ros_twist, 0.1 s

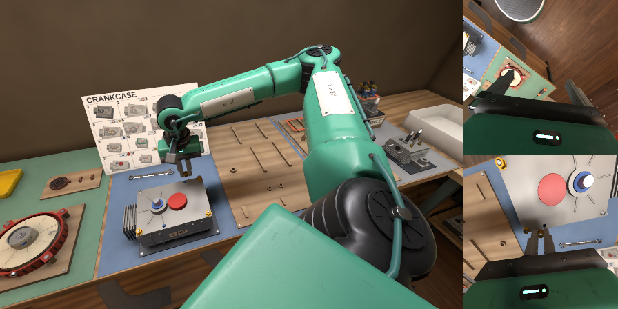R 498 -289 130, 0 -1 -100, 57 82 -1, 12. L 465 316 428, 0 0 -100, 0 100 0, 110. Base. Head -49 42. Camera 110 -63 594, 49 -55 -68, -75 -66 0

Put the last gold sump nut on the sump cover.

right_twist: {linear: {x: 0.091, y: 0.156, z: 0.022}, angular: {x: 0.02, y: -0.02, z: 0.74}}
right_gripper: {position: 0.000}
left_twist: {linear: {x: 0.000, y: 0.000, z: 0.000}, angular: {x: 0.00, y: 0.00, z: 0.00}}
left_gripper: {position: 0.110}
cmd_vel: {linear: {x: 0.000, y: 0.000}, angular: {z: 0.00}}
head: {pan: 0.00, tilt: 0.00}
